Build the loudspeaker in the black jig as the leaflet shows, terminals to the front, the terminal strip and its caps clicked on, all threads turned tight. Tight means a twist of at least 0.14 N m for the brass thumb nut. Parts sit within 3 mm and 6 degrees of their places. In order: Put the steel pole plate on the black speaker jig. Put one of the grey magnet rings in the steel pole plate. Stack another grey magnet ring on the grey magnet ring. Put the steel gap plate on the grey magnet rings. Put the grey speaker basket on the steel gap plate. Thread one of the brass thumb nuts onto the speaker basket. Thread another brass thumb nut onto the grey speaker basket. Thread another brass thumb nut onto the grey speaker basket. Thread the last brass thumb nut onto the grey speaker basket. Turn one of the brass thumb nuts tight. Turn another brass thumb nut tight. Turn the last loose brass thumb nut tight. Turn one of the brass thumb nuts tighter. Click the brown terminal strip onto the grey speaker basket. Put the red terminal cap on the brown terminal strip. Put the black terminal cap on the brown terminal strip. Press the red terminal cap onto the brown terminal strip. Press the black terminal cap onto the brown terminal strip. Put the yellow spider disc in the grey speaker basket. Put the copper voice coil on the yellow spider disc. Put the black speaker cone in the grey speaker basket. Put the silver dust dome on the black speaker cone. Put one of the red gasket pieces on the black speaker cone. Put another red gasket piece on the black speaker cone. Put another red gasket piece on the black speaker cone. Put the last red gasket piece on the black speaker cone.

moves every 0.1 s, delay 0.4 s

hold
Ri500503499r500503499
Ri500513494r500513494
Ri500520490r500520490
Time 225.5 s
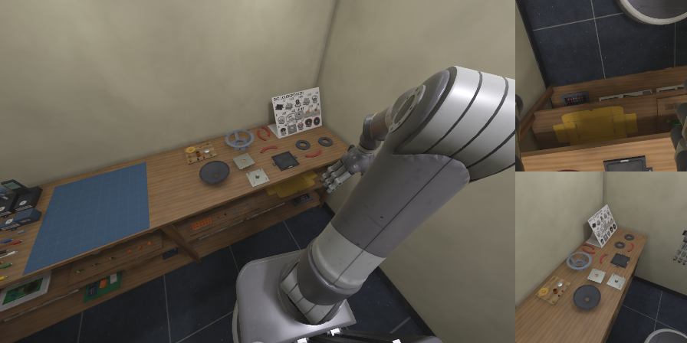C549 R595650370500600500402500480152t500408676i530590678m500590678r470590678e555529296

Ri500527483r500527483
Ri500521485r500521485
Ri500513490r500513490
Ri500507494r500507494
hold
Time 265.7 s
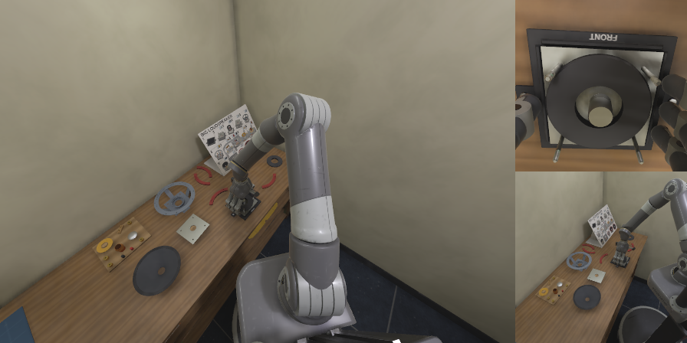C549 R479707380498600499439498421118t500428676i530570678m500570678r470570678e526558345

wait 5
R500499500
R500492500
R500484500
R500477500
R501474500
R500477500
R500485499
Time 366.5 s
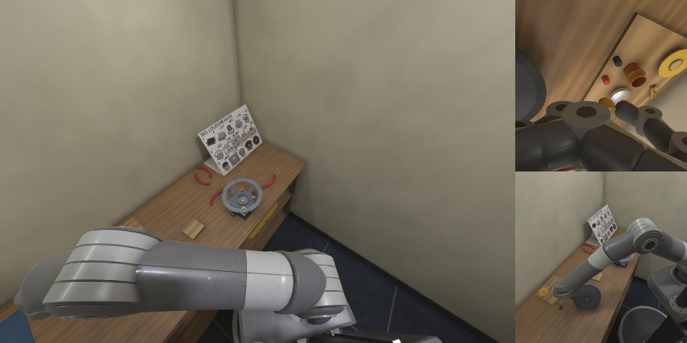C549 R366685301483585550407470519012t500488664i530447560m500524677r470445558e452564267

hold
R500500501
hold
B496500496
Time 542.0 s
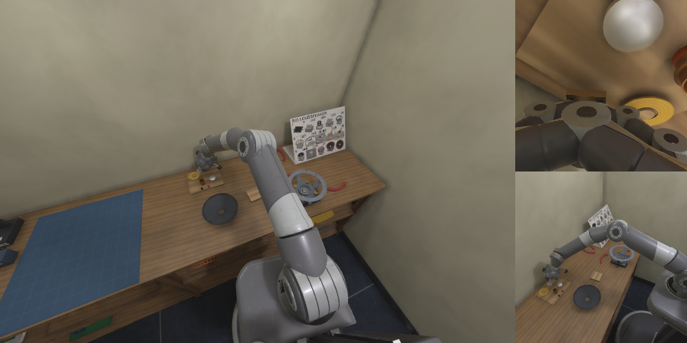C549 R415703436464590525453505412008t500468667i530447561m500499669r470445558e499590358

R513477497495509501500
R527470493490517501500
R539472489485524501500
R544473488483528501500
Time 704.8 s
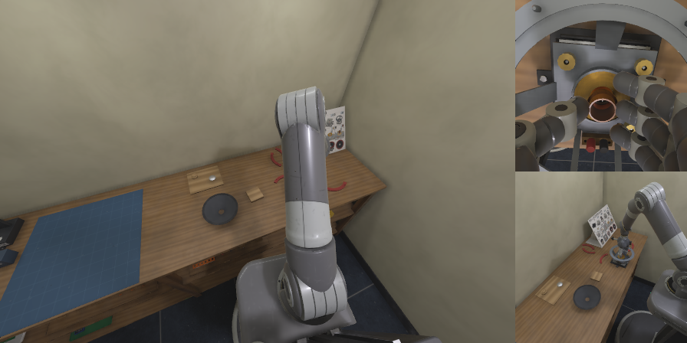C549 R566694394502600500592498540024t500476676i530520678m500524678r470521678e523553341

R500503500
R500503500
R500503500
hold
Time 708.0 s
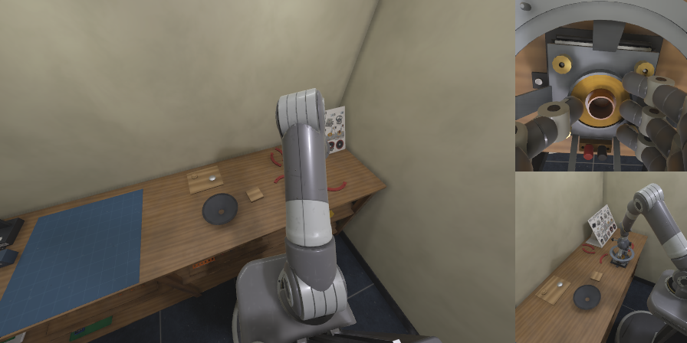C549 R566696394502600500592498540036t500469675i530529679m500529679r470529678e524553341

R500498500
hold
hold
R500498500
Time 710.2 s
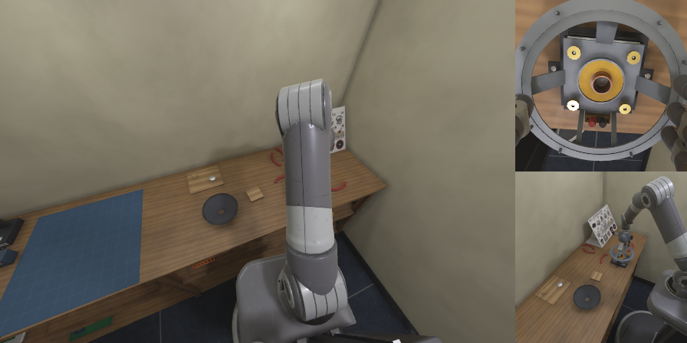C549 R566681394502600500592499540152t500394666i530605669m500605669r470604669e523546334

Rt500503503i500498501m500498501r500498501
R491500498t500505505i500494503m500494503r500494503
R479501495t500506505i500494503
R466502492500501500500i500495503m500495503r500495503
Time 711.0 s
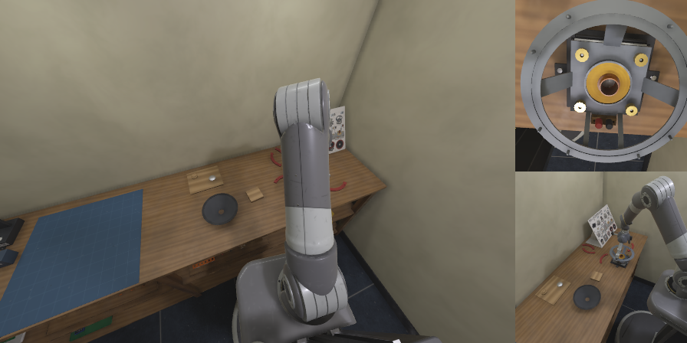C549 R560681393501600500592499539152t500386662i530612663m500613663r470612663e519544331

R450502488t500499500i500499501
R450503488500501501500t500500499m500499501
R451503488t500501500
R451503488499501500500
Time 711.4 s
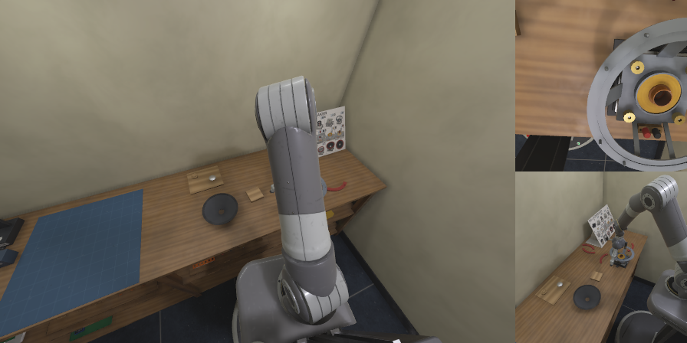C549 R536682387502600500593498538152t500389663i530610665m500610664r470610665e509542324

R451503488499501500500
R450503488500501501500
R451503488500501501500
R451503488
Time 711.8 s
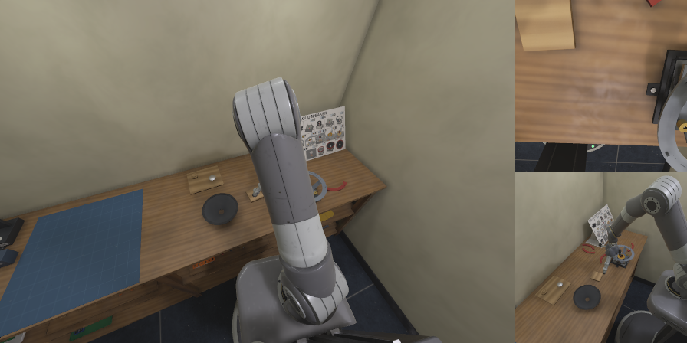C549 R517683383501600500593499536152t500389663i530610665m500610665r470610665e500541318

R451503488500501501500e476505485
R451503488e477505485
R450502488500501500500
R451502488
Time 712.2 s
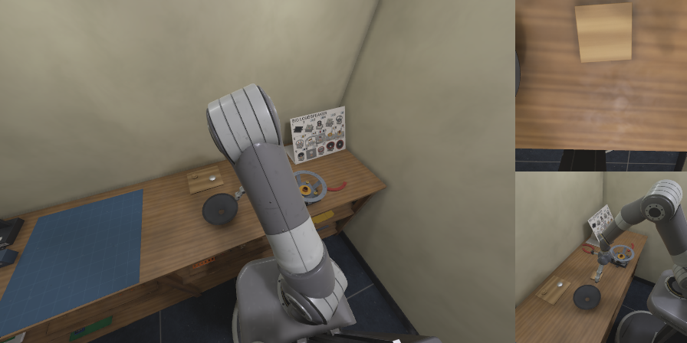C549 R495685378501600500594499534152t500389663i530610665m500609665r470610665e490542312

R451503488500501501500
R452506488
R456511489
R468517492
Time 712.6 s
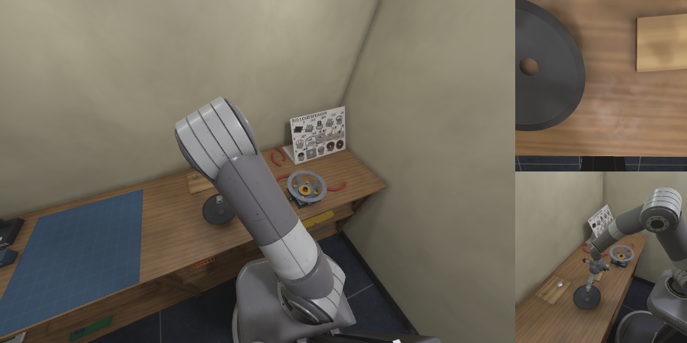C549 R473686372501600500594499533152t500389663i530610665m500609665r470610665e480545305

R485520496
R496515499500500501500
hold
hold
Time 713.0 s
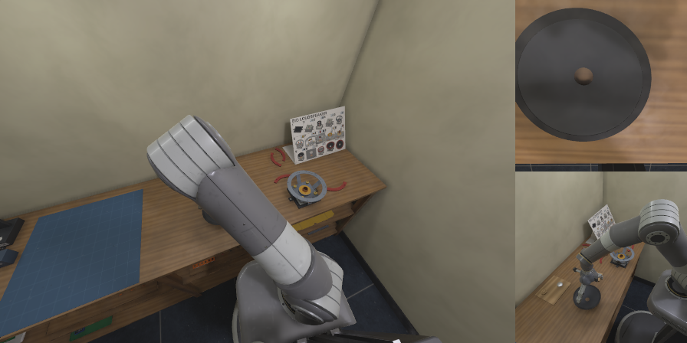C549 R453690367501600500595499532152t500389663i530609665m500609665r470610665e471550302

hold
hold
R501507501
R501514501
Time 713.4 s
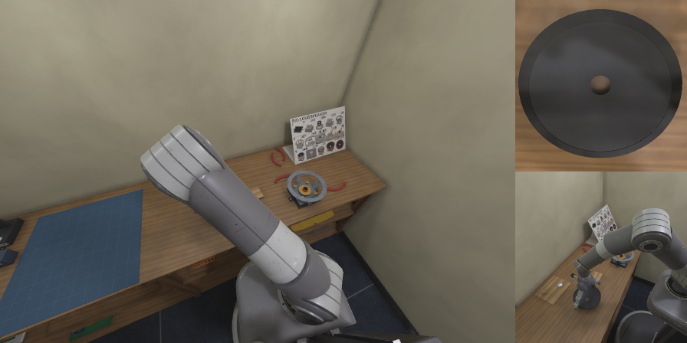C549 R451695367500600500595500532152t500389663i530609666m500609665r470610665e470552304

R500515500
R500512500
R500510500
R501509500
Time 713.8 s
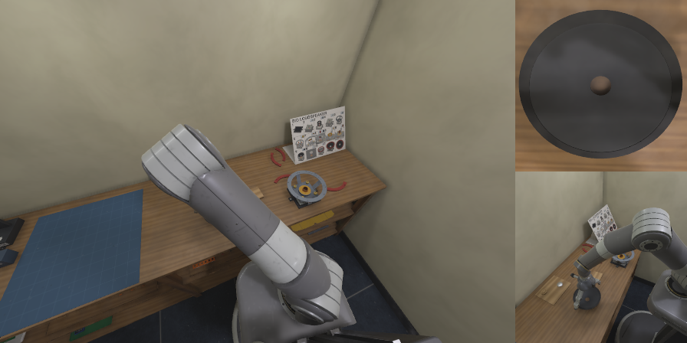C549 R451698367500600500595500532152t500389663i530609666m500609665r470610665e469554305

hold
R500501500
hold
hold
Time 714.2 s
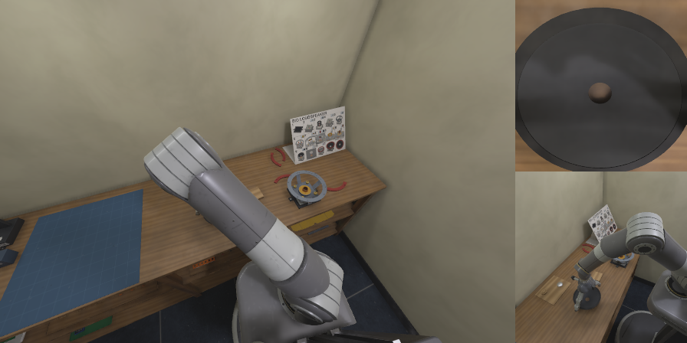C549 R451703367500600500595500532152t500389663i530609666m500609665r470610665e467557307

Rt500503503i500495504m500496503r500497503
Rt500511508i500487509m500488508r500489508
Rt500512509i500487509m500488509r500488509
Rt500513508i500488507m500489507r500488508
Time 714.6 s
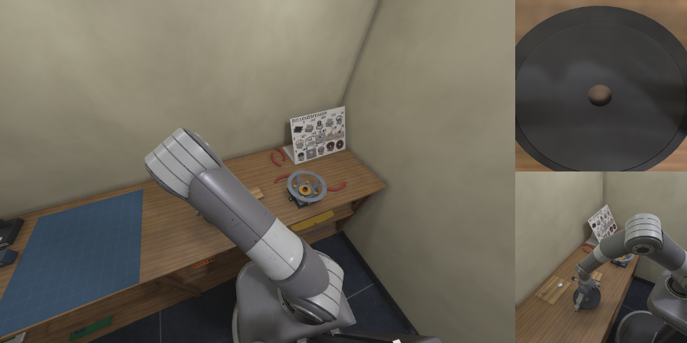C549 R451703367500600500595500532152t500389663i530609666m500609665r470610665e467557307

Rt500500499i500495503m500502498r500495503
Rt500502501i500499500m500499500r500499500
Rt500506503i500499500m500496502
Rt500507505m500496503
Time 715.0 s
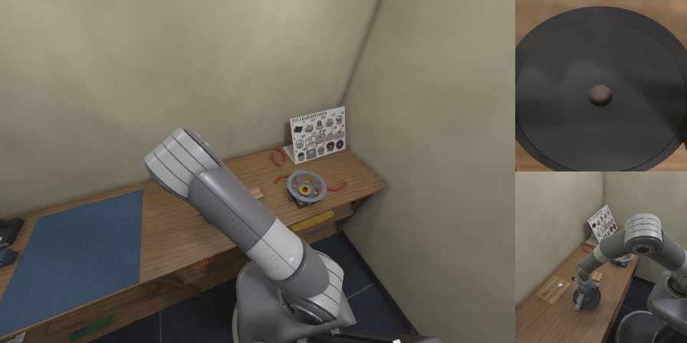C549 R451703367500600500595500532152t500396669i530597674m500601672r470598674e467557308

Rt500506504m500497502
Rr500499501
hold
hold
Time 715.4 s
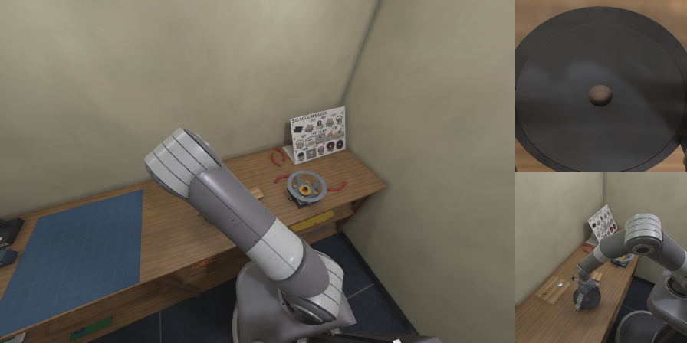C549 R451703367500600500595500532152t500397669i530597674m500601672r470598673e467557308

R501498500
R501494500
R501486500i500498501
R503478501
R515472503
R528469507
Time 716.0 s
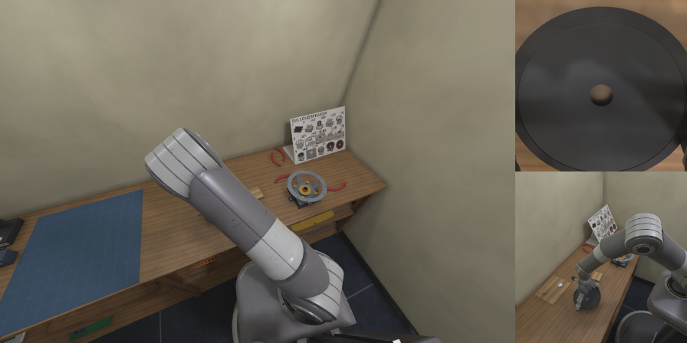C549 R451702367500600500595500532152t500399671i530597674m500601672r470598674e468556307

R538470509
R543474511t500502500i500498501
R546478511500499500500
R547481512
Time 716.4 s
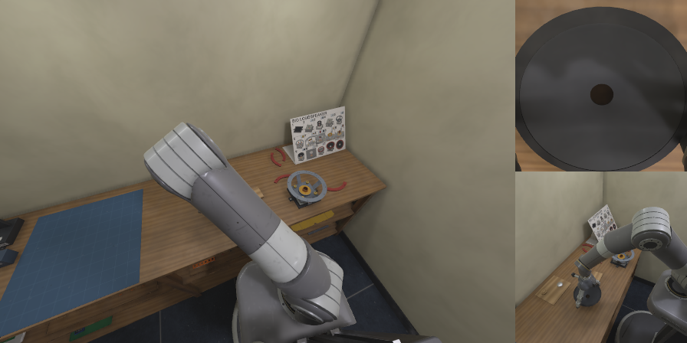C549 R458690369500600500595500532152t500399671i530597674m500601672r470597674e474548304

R548484512
R549487512499500499500
R550491512499499499500
R550494513
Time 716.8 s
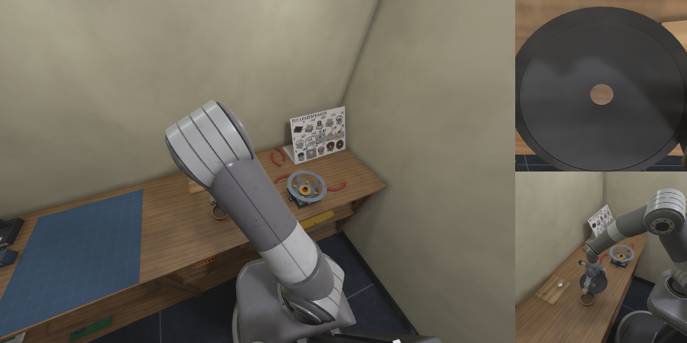C549 R475681373499600500594500533152t500399671i530596674m500601672r470597674e487540304

R550497512
R550499512
R551499512500499499500
R551500513
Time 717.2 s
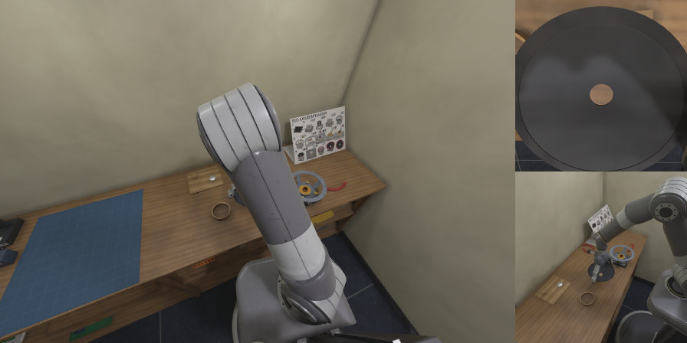C549 R496676378500600500594500534152t500399670i530596674m500600672r470597674e496537308

R550500513
R550500512500500500500
R551500512
R551499513501499499500
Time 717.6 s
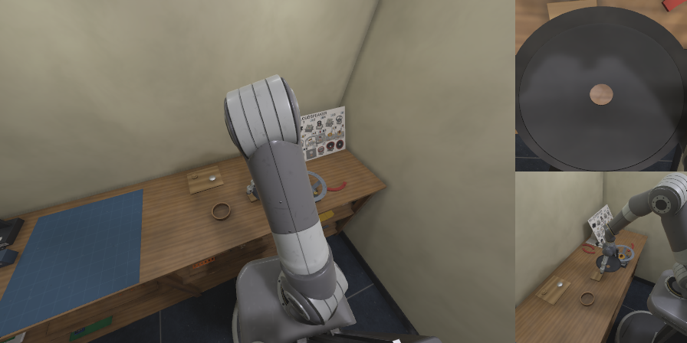C549 R519675383500600499594500535152t500399671i530596675m500600672r470597674e504538315

R550500512e516508518
R549501512e517510520
R548506512500500500500t500501501e519513522
R542513510
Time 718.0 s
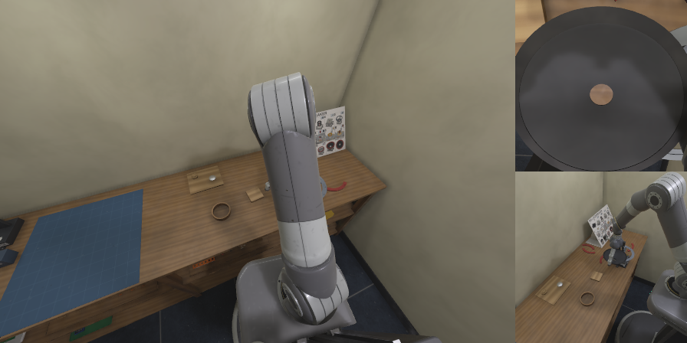C549 R541675389500600499594500535152t500400671i530596675m500600673r470597674e513540323

R526519506
R510521502m500499500
R501513500
hold
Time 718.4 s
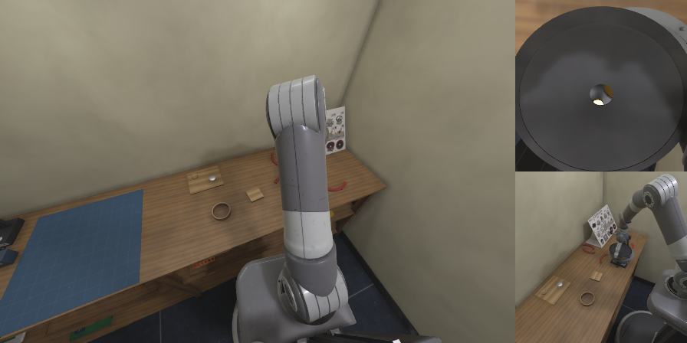C549 R562677394500600499593501536152t500399671i530596675m500600673r470597674e521546333

hold
R498502499m500499501
R497505499501499499500
R498505499
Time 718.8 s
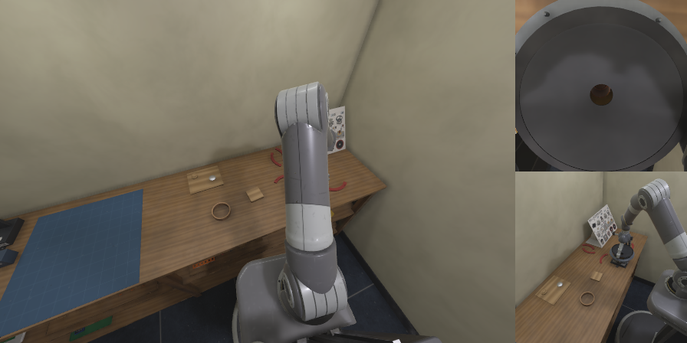C549 R567684395500600499593500536152t500399671i530596675m500600672r470597674e523549336

R500504500500500500500
hold
hold
hold
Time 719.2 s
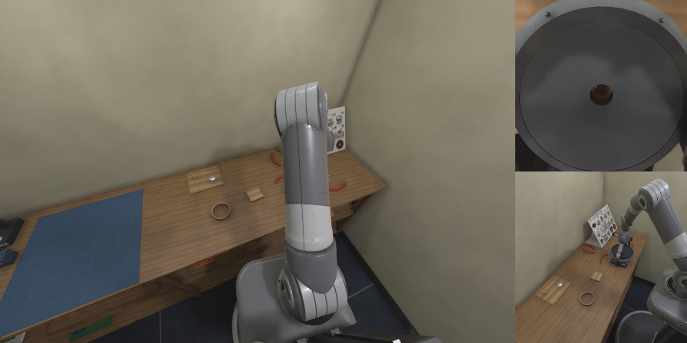C549 R566685395501600500593499537152t500399671i530596675m500600673r470597674e522549337

hold
R500500500
Rt500501500m500499500
Rt500499499i500501499m500501499r500501499
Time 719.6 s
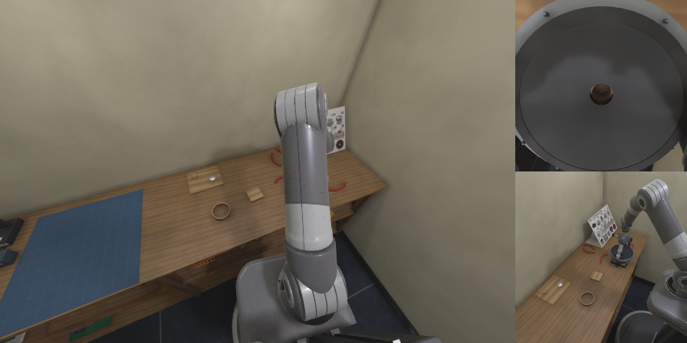C549 R566686395501600500593499536152t500399671i530596675m500600673r470597674e522549337

Rt500497498i500503498m500503498r500503498
Rt500496497i500504497m500504497r500504497
Rt500492495i500509494m500507495r500510493
Rt500494496i500509494r500508494
Rt500495497
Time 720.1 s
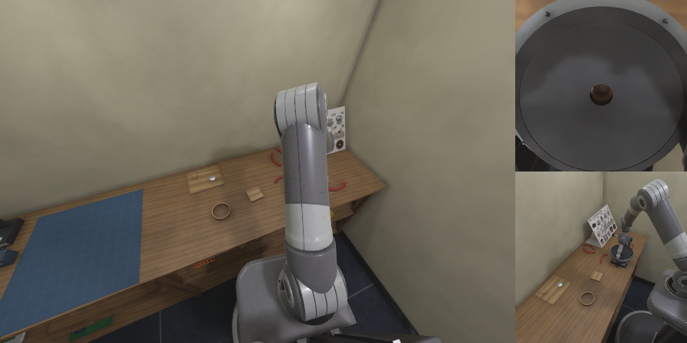C549 R566686395501600500593499536152t500399670i530596674m500600672r470597674e522549337

hold
hold
R507494502
R517489504
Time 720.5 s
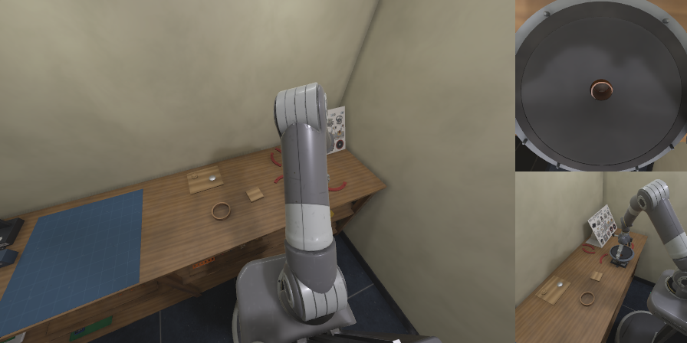C549 R566686395501600500593499536152t500392666i530606668m500607667r470607667e522549337

R531492508
R542498511
R547500513
R545501512
